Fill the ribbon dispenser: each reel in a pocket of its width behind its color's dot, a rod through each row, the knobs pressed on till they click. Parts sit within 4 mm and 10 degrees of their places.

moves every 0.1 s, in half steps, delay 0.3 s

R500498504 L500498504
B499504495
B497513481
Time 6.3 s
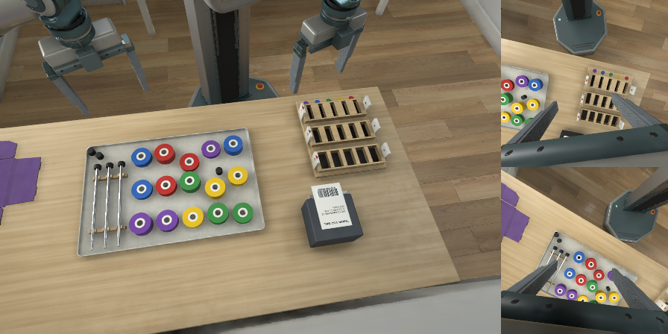C565 R430639358500600500587500549128e360609389 L548644378500600500587500549128e615574430

L502498504 B496525464
B494536449
B493543440
R504496504 B493546436
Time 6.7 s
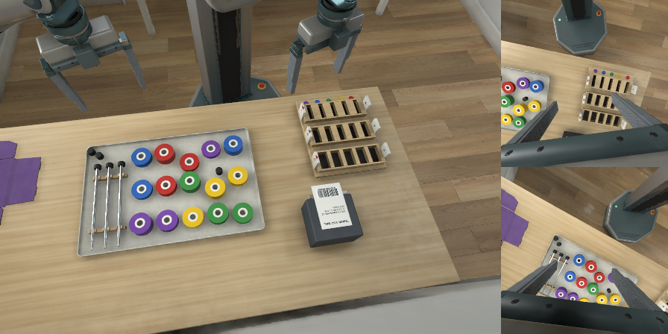C565 R426640364500600501590499544128e358609399 L545644378500600500590500544128e615574427

B494544438
B494538446
B495527460
B498515477
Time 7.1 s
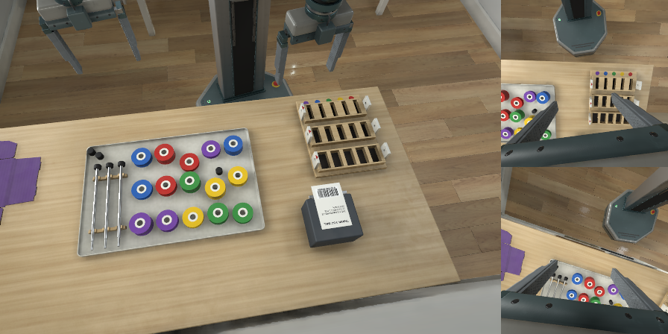C565 R420639387500600500596500530128e358609427 L540643381500600500596500530128e616574419

hold
hold
hold
hold
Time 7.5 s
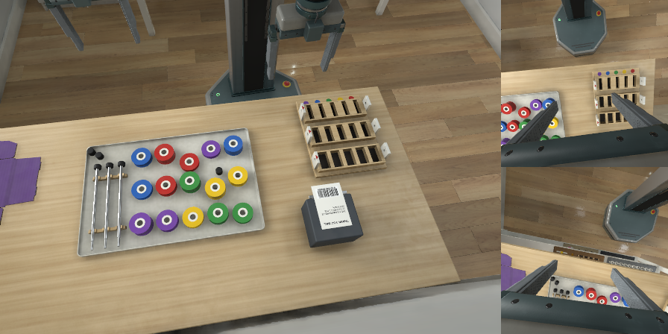C565 R417639401500600500598500520128e360608452 L536644383500600500598500520128e615575412

hold
hold
hold
hold
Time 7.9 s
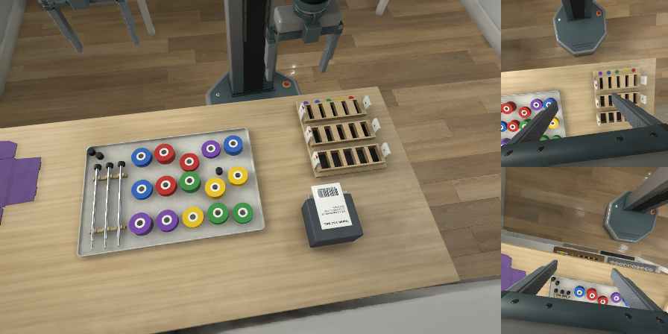C565 R417639401500600500598500520128e360609452 L535644383500600500598500520128e615574412

hold
hold
hold
R506502494498506501460 L511500500501496502460
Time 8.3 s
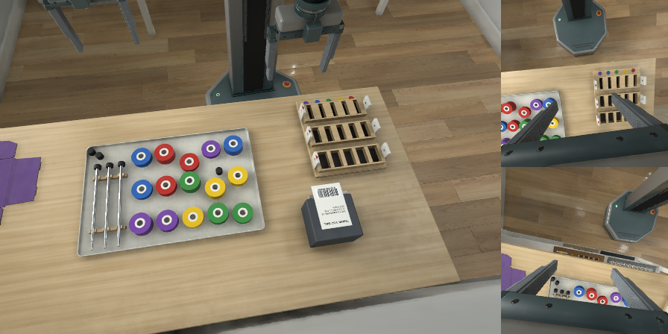C565 R417639401500600500598500520128e360609452 L535644383500600500598500520128e615575412

R510508482495512504460e507518472 L523502498502490506460
R519520457490524508460e517526452 L546506492506478511460e523510505
R526530436483536512480e524528435 L570510488510466516460e578530524
R534538416478546516500e532530417 L591514483511454519460
R539542404476554517500e542522407 L603516481512448523478
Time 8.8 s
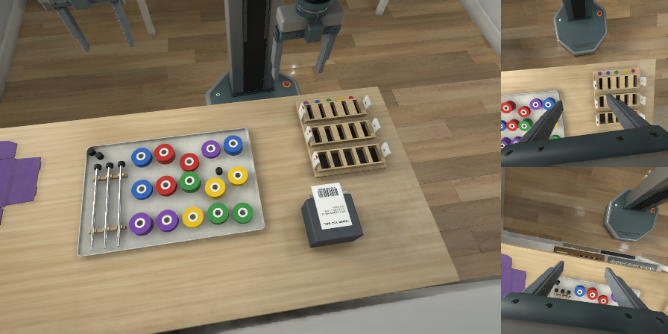C565 R418640399499600499599501516088e361611449 L537644382499600501597501523088e619575413

R541542399474558517500e547516403 L609516479513444525500
R540542397472558518500e551506404 L613514478516444526500
R538540398471558519500e559504401 L613512478516442526500
R538538398471560519500e561496402 L615508477515442524500
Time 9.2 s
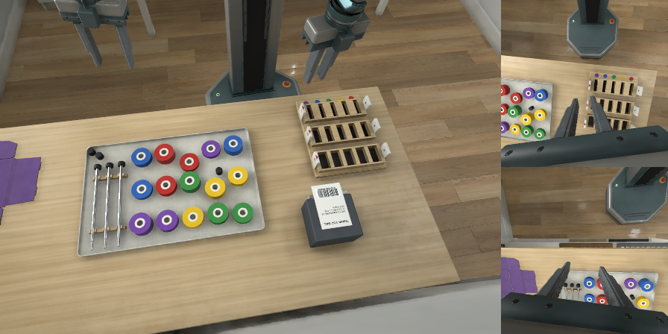C565 R422646388491599491600508495068e365614439 L549646380489599505590508542028e631580417

R538538398471560519500e568490402 L614510475515442524500
R539540400472560518500e574488402 L614510475513442525500
R539546400472560518500e584488401 L614514475513442525500
R539552400473560520500e589498403 L614518475513442525500
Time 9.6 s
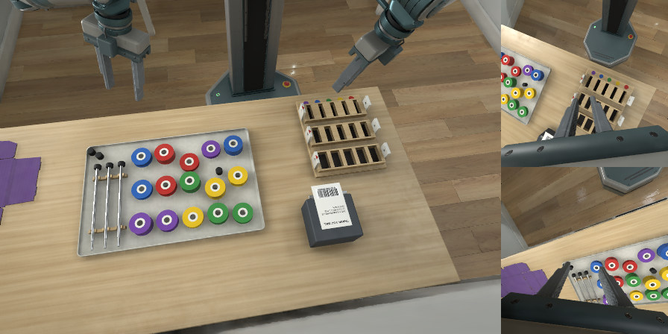C565 R429654369475595482589515457068e376615420 L568648375472596507568515572028e652589430

R540554401471558521500e598500404 L615520472516442526500
R538554402471558521500e606494408 L615522471516442526500e542530542
R539556404472558518500e613482410 L617524470515442524500e548546559
R539550404472560518500e621468411 L617522470513442525500e543544555
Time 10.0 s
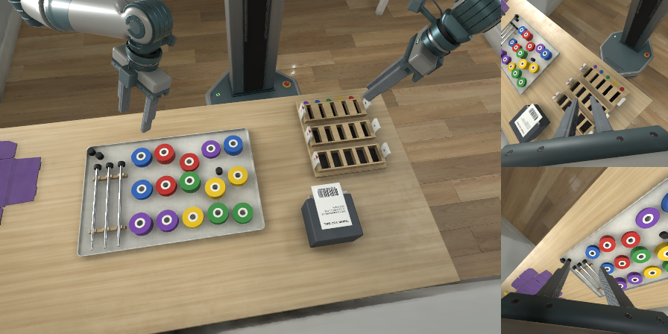C565 R435661353459589480568516429068e390613404 L586651371457590503540517590028e664595441

R538548408472558518500 L617520472513442525500
R536550415474554517500 L615518471513442525500
R529556431477544514500 L609516473512446523500
R520560448482532510500 L599514474512452521500
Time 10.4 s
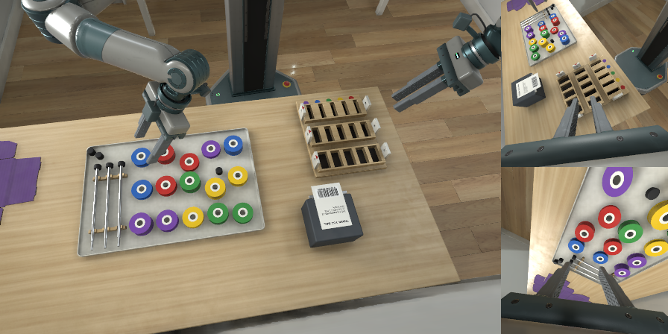C565 R440669339446582483544511411068e403611394 L602654367446584496512512599028e670600449

R511554471 L578508479510462516500
R504542486494508502500 L554504485506472511500
R499526496 L529500492
Re526440491 L512500498501492502500
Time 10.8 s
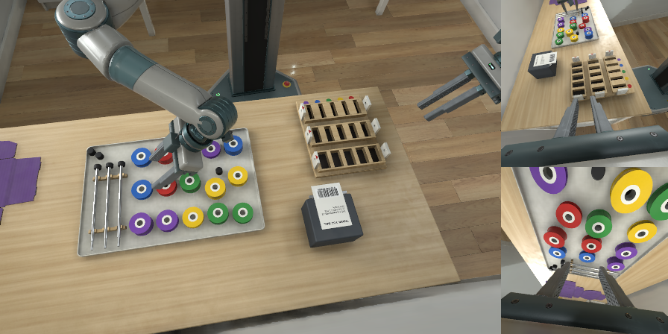C565 R446678326434575490517501401068e423614384 L622658361438576483478503597028e676607458

R498506501
hold
hold
hold
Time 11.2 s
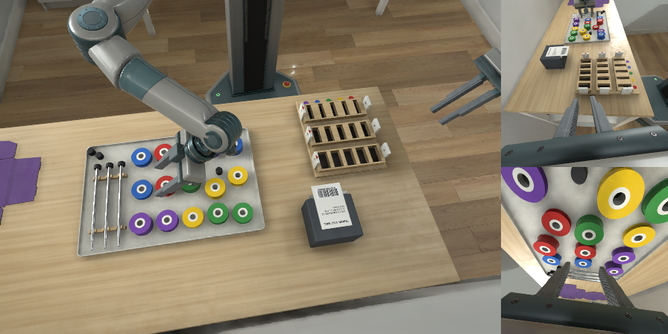C565 R446682325434574490515500401068e424616383 L627658360437574479469500595028e677608460

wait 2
R498498505 L497496503
R498496505 L497494503
hold
L497496503
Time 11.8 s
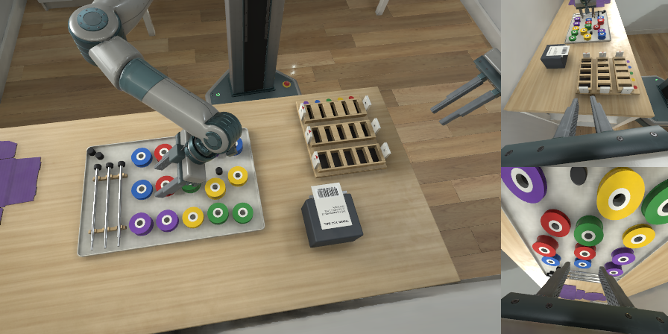C565 R446683325434574490515500401068e424616383 L627658360437574479468500595028e677608460

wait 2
R501508504
R504522505e513504495
R506542506500502500500e521502493
R508556506e526502491
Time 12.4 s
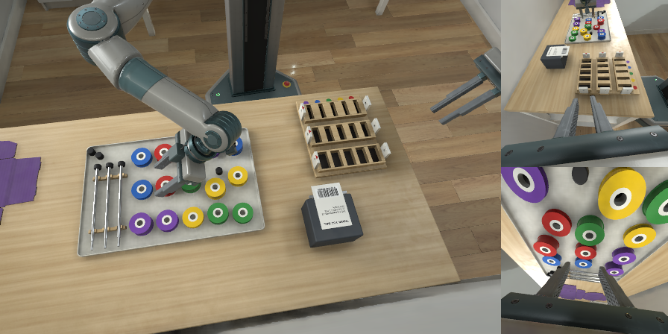C565 R446683325434574490515500401068e424616383 L627658360437574479468500595028e677607460

R506556504e525502491
R503544503e521500493
R499526503
R499512503
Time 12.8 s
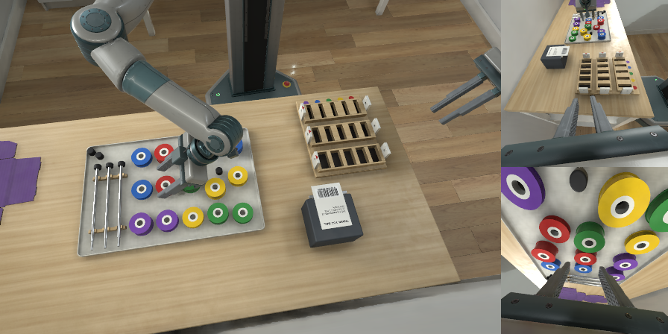C565 R447689326433574491514500401068e427617382 L627658360437574479468500595028e677607460

hold
hold
hold
R499498503499500498460
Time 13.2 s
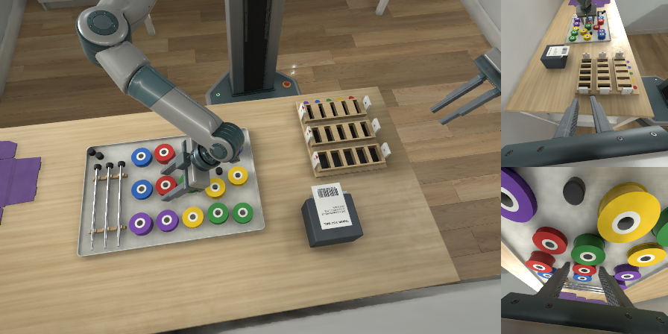C565 R448694326433574491514500401068e428616382 L627658360437574479468500595028e677607460

R499498503500500500460
R499498503500500500460
R498498501500500500490
R498498501500500500490
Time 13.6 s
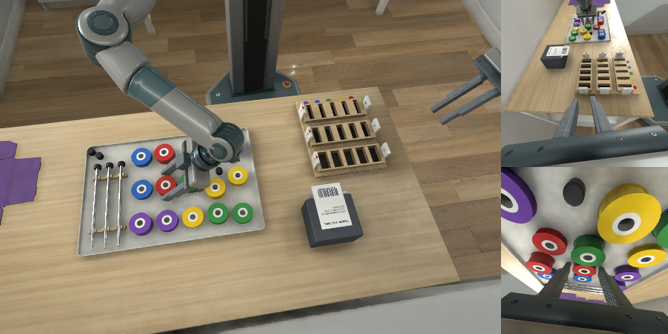C565 R448694326434574491514500401055e428616382 L627658360437574479468500595028e677607460

R498498501500500500490
R499498503
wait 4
R499488503
R501474502e504474499
R505448502499500498500e505446496
R515426507500500494500e508420497
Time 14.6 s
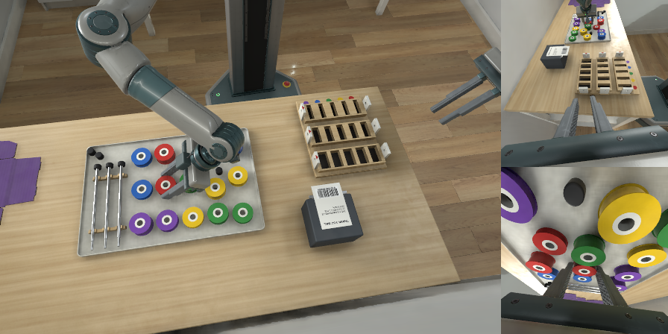C565 R448694326434574491514500401055e428616382 L627658360437574479469500595028e677607460

R541410515502500487500e510414499
R572408526505500477500e515408501
R605416535505500466500e521424499
R632426543506500458500e521442499
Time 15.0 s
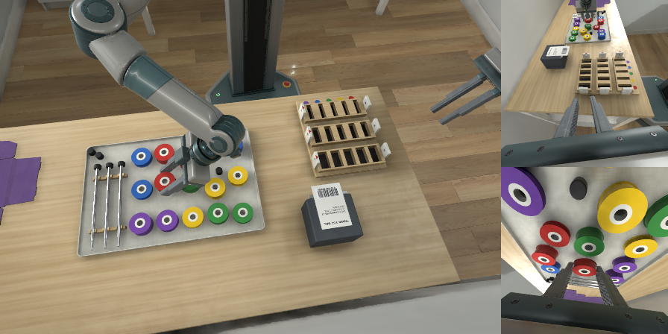C565 R450684327436576490515499401055e428606382 L627658360437574479469500595028e677607460

R651444549507500453500e522468497
R660460552508500449500e521488495
R668476556509500446500e525504491
R672486556509500446500e526510491
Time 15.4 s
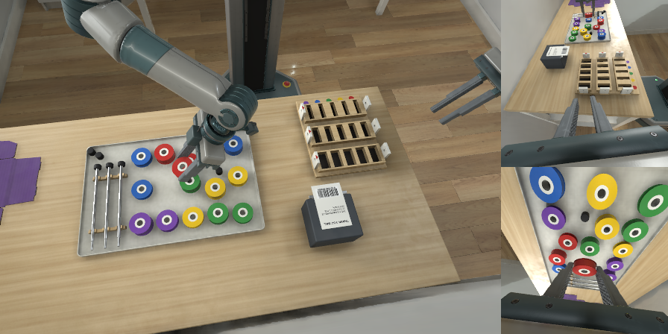C565 R469672332452587492515499401055e430595382 L627658360437574479469500595028e677607460

R677492557508500444500
R679494558508500444500
R679496556508500444500e529550486
R677496557510500444500e531552487
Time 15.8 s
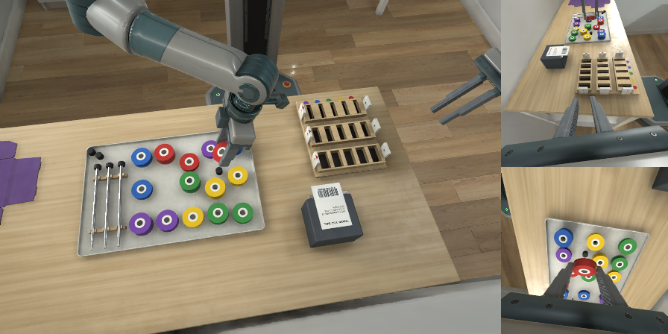C565 R496669341478597496515499401055e434595381 L627658360437574479469500595028e677607460

R677500557510500444500
R677500557507500442500
R679500556507500442500
R679500556507500442500
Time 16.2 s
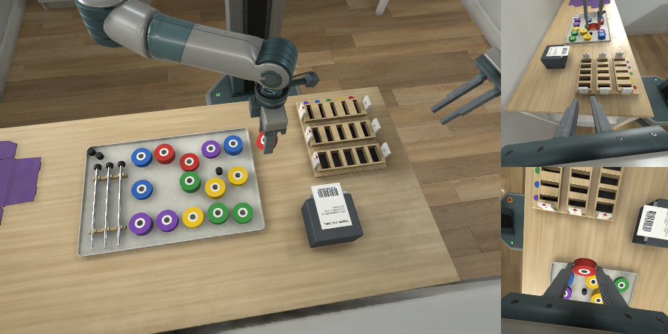C565 R524669350507600501515500401055e439601379 L627658360437574479469500595028e677608460

R677502557507500442500
R677502557507500442500
R674506556507502442500
R672510555508502444500
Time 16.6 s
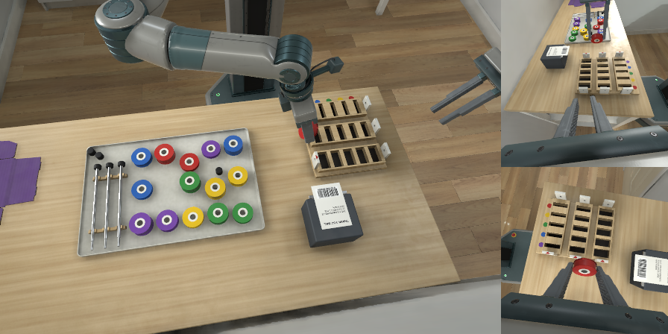C565 R552669359536593505515500401055e445611377 L627658360437574479469500595028e677608460

R660520552508500449500e561596506
R643530545507500453500e561596511
R609544534505500465500
R576554522502502474500
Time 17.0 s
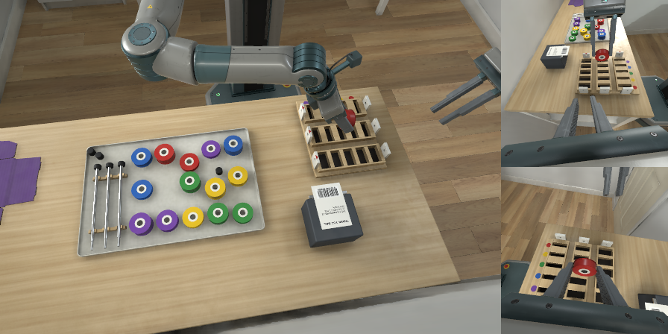C565 R576670366558581509515500401055e452620377 L627658360437574479468500595028e677608460

R543552513
R519542506
R508526504
hold
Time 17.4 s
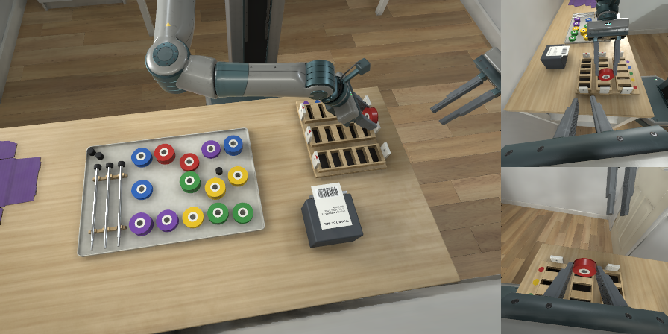C565 R593677372572569511515500401055e460633378 L627658360437574479468500595028e677607460

hold
hold
hold
hold
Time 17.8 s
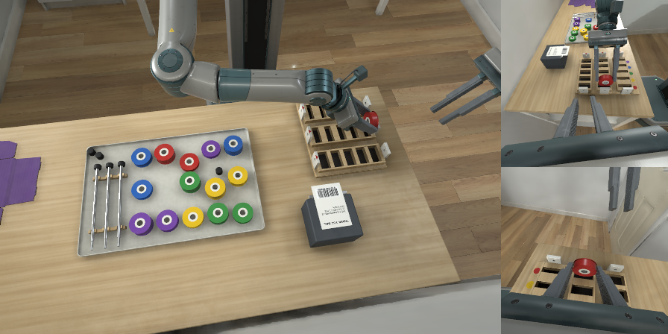C565 R595682372573567510514499401055e461638380 L627658360437574479469500595028e677607460

R496500501
R496502499502500499500
R495506498
R495508498
R496510499
R498512501
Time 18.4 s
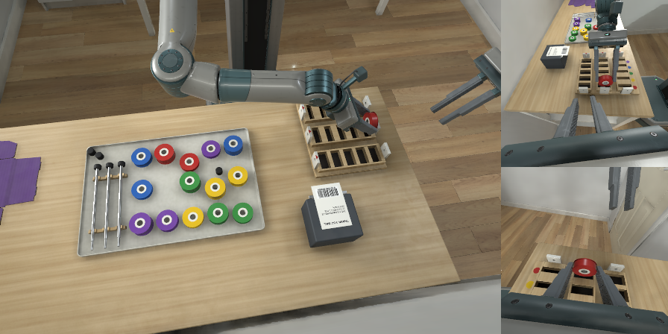C565 R595682372573567511514500401055e461639380 L627658360437574479468500595028e677607460

R498514501
R498514501
R498514501
R497514503
